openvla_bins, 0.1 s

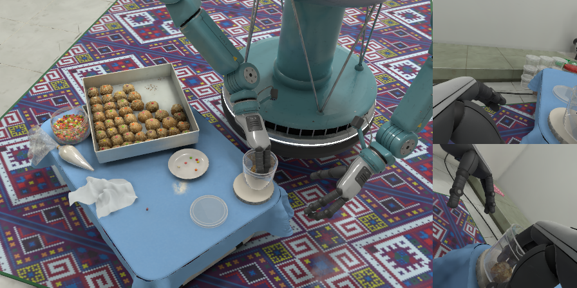R 103 60 1080, 3 86 52, 21 50 -84, 30, tips 16 24 124, 21 70 125, 4 70 126. L 225 114 1027, -74 32 59, 24 -69 68, 95, tips 15 8 124, 21 -102 125, 4 -102 126. Camera 851, 2 -70 -72

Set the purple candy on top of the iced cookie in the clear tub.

128 129 129 128 128 128 40 128 128 128 128 128 128 128 128 128 128 128 128 128 128 128 253 128 128 128 128 128 128 128 128 128
